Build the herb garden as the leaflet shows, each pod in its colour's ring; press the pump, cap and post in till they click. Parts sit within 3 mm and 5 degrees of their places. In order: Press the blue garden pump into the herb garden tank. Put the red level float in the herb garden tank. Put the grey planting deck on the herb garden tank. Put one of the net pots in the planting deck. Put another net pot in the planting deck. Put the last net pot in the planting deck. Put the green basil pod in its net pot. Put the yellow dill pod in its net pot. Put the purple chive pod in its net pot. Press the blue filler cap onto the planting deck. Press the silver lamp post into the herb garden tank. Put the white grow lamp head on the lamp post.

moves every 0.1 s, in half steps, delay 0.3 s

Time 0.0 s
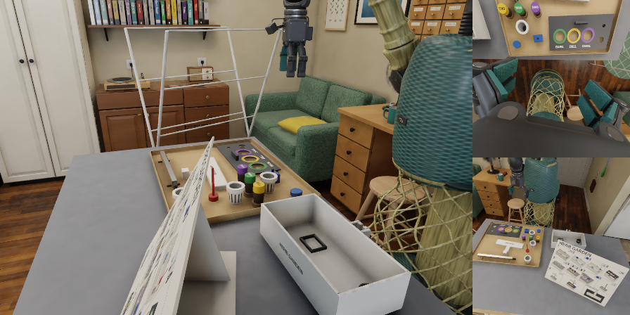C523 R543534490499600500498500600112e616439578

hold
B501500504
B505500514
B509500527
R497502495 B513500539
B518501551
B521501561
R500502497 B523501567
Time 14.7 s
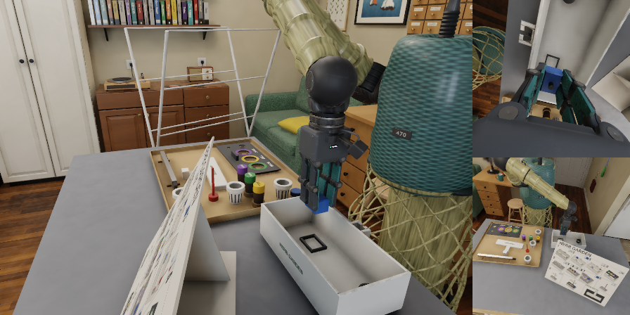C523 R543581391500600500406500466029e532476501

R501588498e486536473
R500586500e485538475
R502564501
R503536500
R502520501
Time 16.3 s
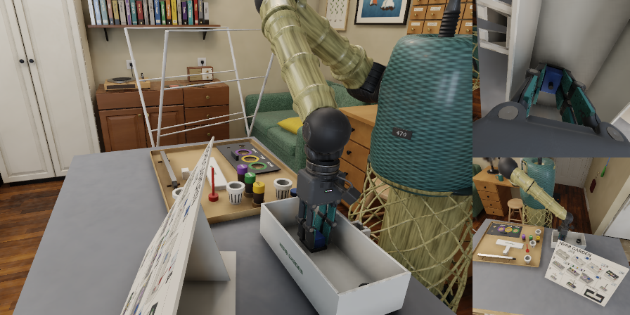C523 R543604391500600500406500467029e529485493

hold
hold
hold
R500496500500500500510
R500496500500500500509
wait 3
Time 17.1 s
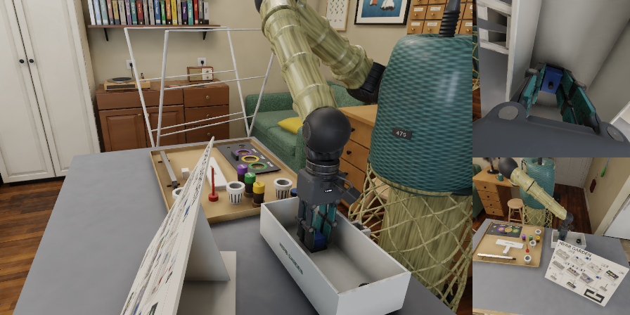C523 R543604391500600500406500467039e530484494

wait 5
R500462500e499490514
R499426502500502500500e502474530
R488416511500504500500
R475428521501506498500
R454442535501512498500
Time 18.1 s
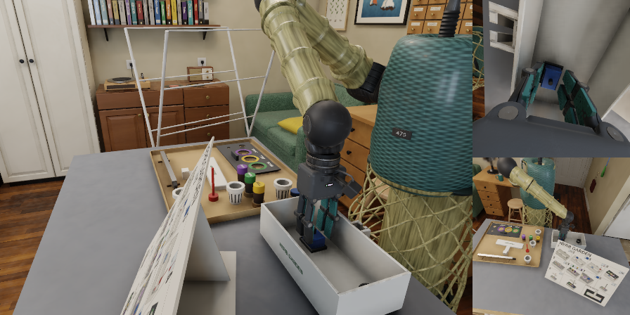C523 R542595391500600500405500468038e530481497

R438454548500518500497e488480562
R429462558500520500497e483486571
R423470563500522500500e483490571
R419478565500524500500e483492569
R419484565500524500500e484496564
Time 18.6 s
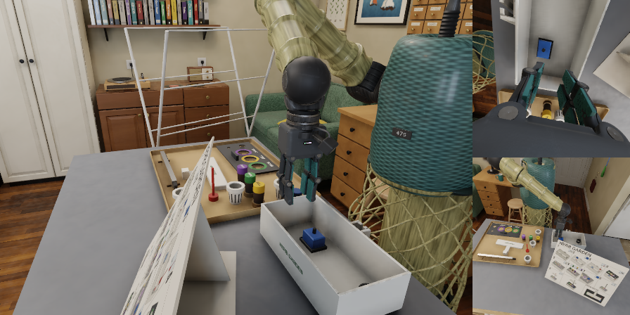C523 R529580402500600500402500480036e528474513

R417492567502522501500e485500560
R417498567502522501500e485504557
R416504565500524500500e484508554
R417510567500524500497e485512550
R419518565502522501500e485514547
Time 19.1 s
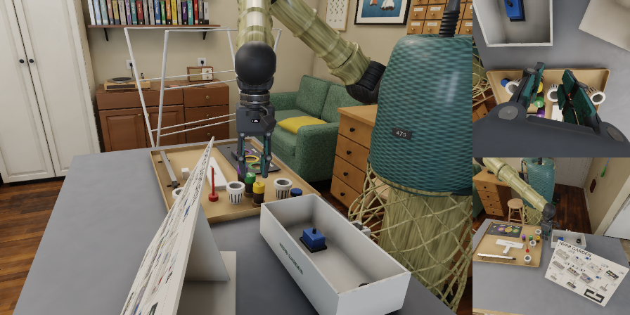C523 R506576420500600500400500502035e523474531

R424522559502522501500e486516540
R445518543502516501500
R470510524500508500500
R491502508
hold
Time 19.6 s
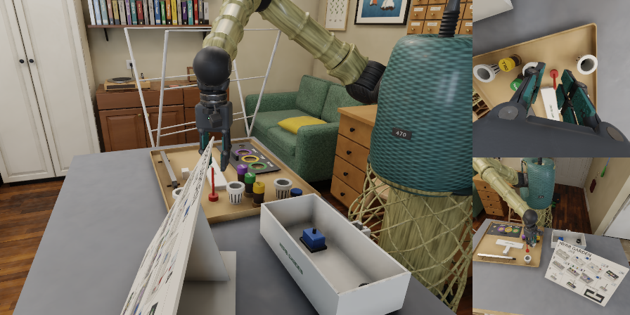C523 R486581436500600500402501521032e519477542

R501500498502500501500
R500500500
R500502500500500500489
R502512501502502501500
R502526504
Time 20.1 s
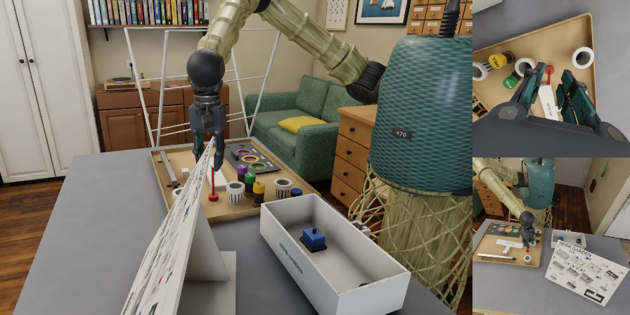C523 R484582438500600500403500523032e519478544

R503534503
R502534501
R500522500499502502500
hold
hold
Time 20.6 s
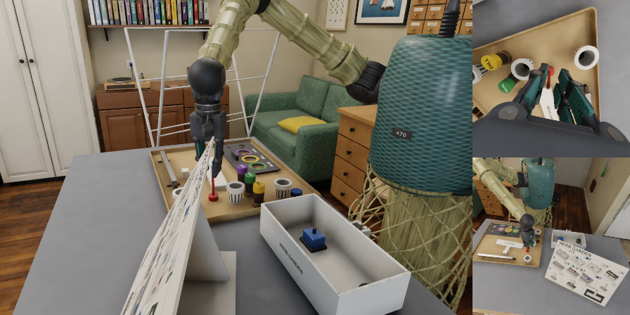C523 R484588439500600501403500524021e518480542

R501498498500500500479
hold
hold
hold
hold
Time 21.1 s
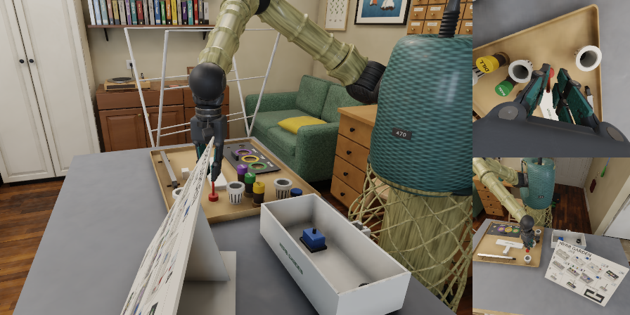C523 R484589439499600500403499525006e518480542

hold
R502466501e504492511
R504434498e512482517
R512424489500502500500e517474504
R521434474500504500500e520472488
R538446451501508498500e523470465
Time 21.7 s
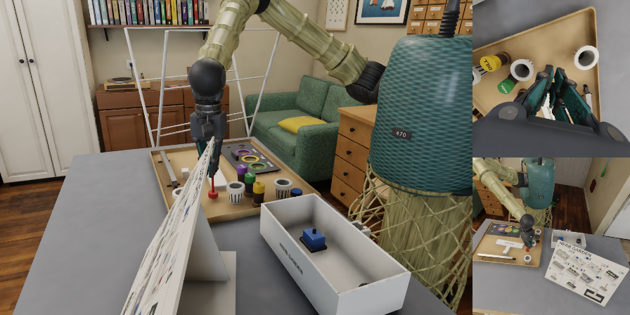C523 R484582439499600500403499525006e519478544

R553454435501512498500e527472445
R562460424502514501500e529472436
R567464418500516500500e532476433
R565470417500516500500e534478430
R565474417500516500500e534482430
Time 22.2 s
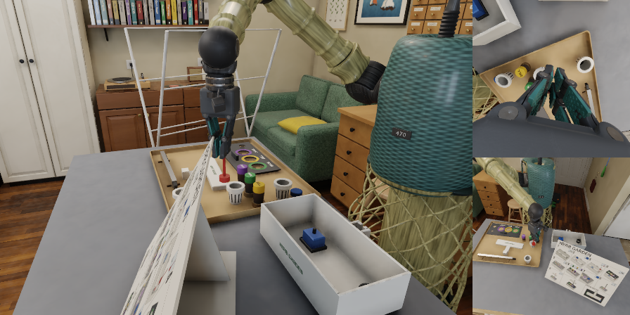C523 R496567425499600501406499533006e526470534

R568476416498516499500e535484428
R569480415498518499500e537488427
R569486415500518500500e539492424
R569490415499516502500e542494423
R569494415497516500500e541498425
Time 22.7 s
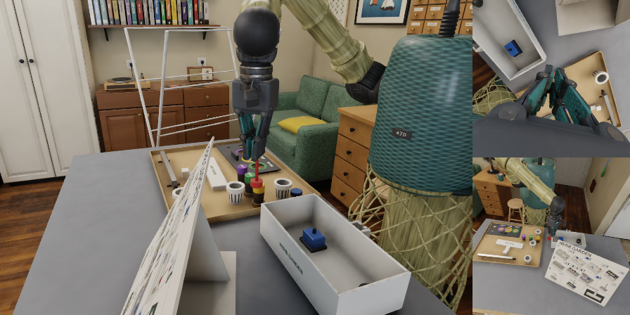C523 R512561404500600501411500547006e534465518

R569496415498516499500e542504423
R567500415500516500500e543508422
R568506413500516500500e546512421
R569510415497516500500e548516423
R568514416497516500500e546522424
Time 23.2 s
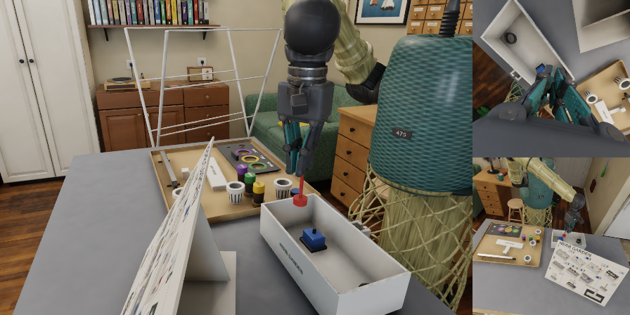C523 R533559378500600501421499561006e548465491

R568518416500516500500e548528423
R564520421500516500500e547530427
R545518444499512502500
R523512472497506500500
R506504492
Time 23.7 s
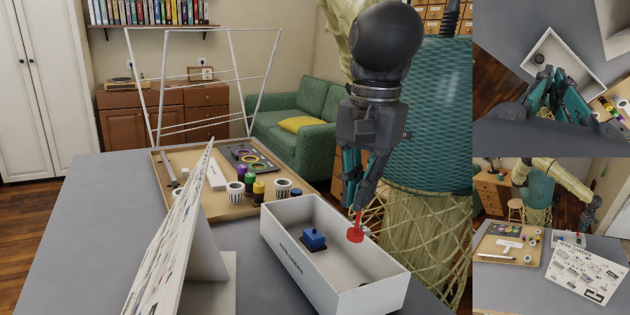C523 R552563354500600501432499573006e561472469

R500502500
hold
hold
R502534504
R501568506
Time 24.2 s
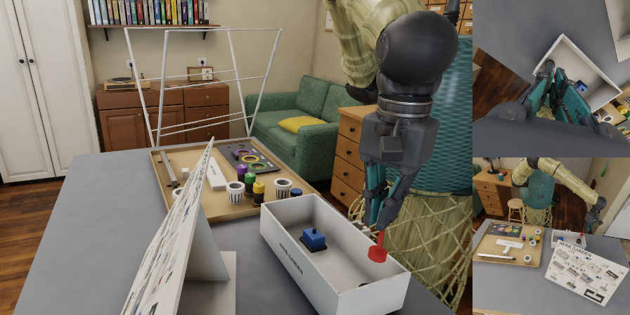C523 R555565351500600500434500575006e564473466

R502582501
R500574500e487528484
R502552501e489522488
R500532503e495512493
R500524503e497508495
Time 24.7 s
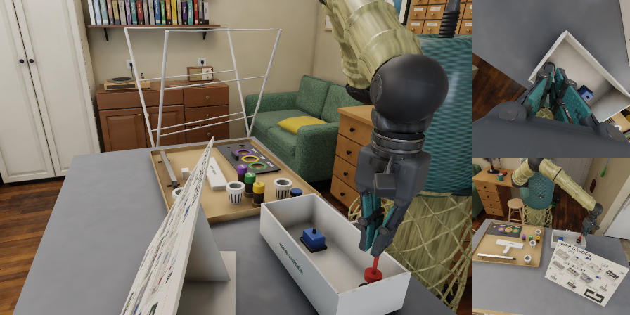C523 R556581351500600500433500575006e562479463

R500520500e497508495
R500512500e498506496
Re500502497
hold
hold
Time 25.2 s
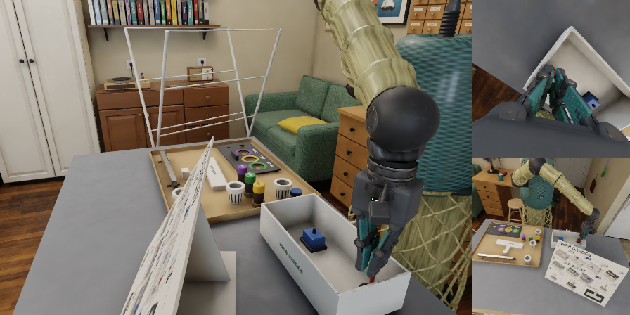C523 R556588351500600500433500575006e561481461

R500500500500500500513
hold
hold
hold
hold
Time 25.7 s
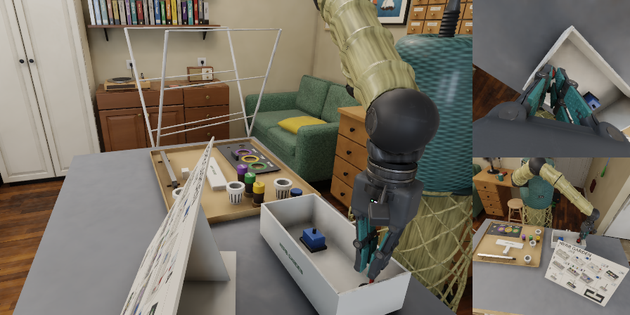C523 R556587351500600500433500575019e561481461

hold
R498468509500504500500
R492438522500508500500
R481440554500518500500e495446553
R473466584500528500500e488442568
R464480597500534500500e488440575
R465482600501536498500e492440576
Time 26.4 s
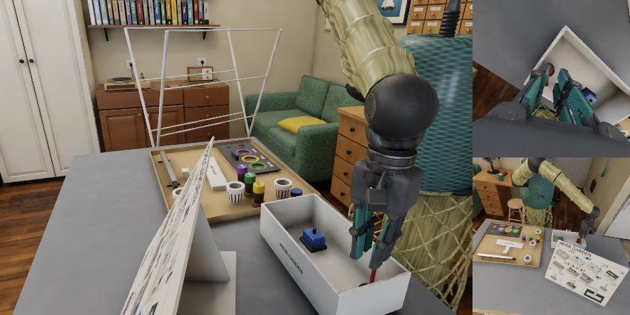C523 R554579355500600500437500578019e561473468

R466482602503536500500e495446576
R466486602503536500500
R465490603501536498500
R464492605501536498500
R465494603503536500500e503460569
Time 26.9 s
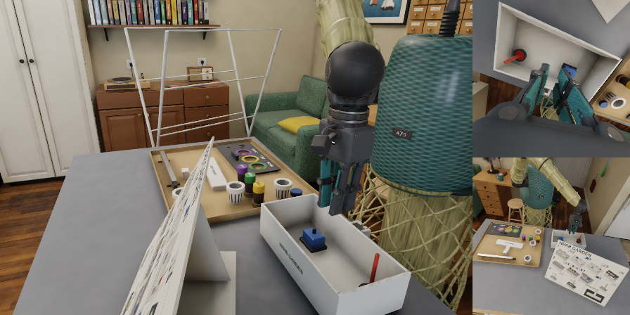C523 R545574382499600500465500594019e559457489

R463498602502536501500e504464568
R463502602502536501500e508466566
R465504603501536498500
R466504602501536498500
R465508600503536500500
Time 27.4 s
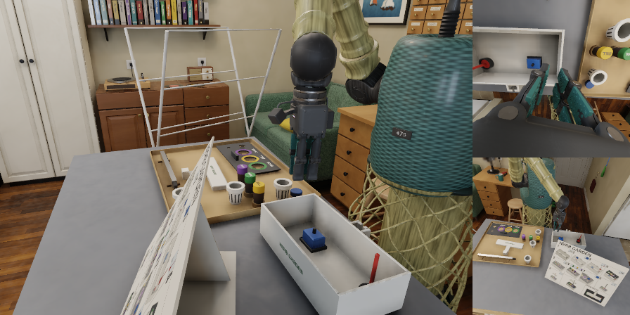C523 R535572410500600499499501600019e561446509

R465512600502536501500e511480553
R466514602502536501503e508482553
R466516602503536500503e508484548
R466518599501536498500
R466522599500534500500
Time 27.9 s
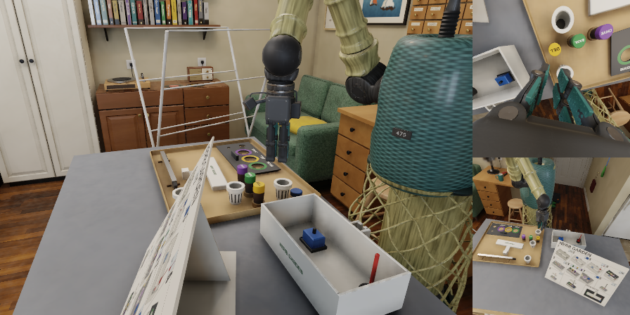C523 R525575438500600499533501594019e563440525

R464524597502534501500
R467526597502536501500e504494529
R469528596503534500500e498498532
R466530596503534500500e494500526
R466534596502534501500e494502521
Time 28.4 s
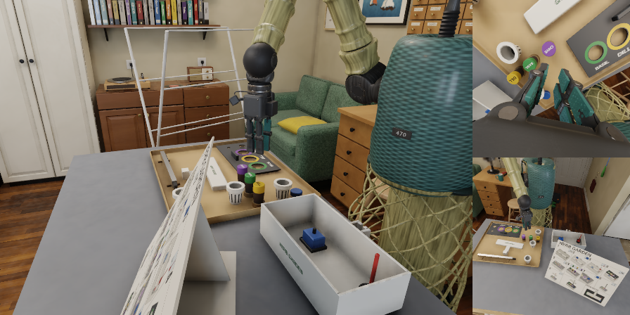C523 R515581466500600499563500578022e564437537

R467536594502534501500e491504521
R467536594502534501500e488508518
R467538594502532501500e482510516
R469540588502530501500e479512514
R478530562502522501500e484510507
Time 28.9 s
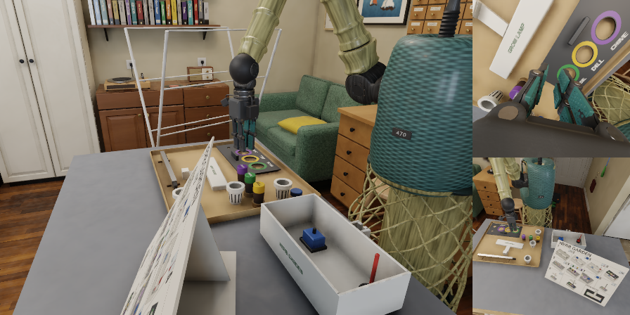C523 R506590493501600499585500553022e561439545

R488516534502514501500
R496504512
hold
hold
hold
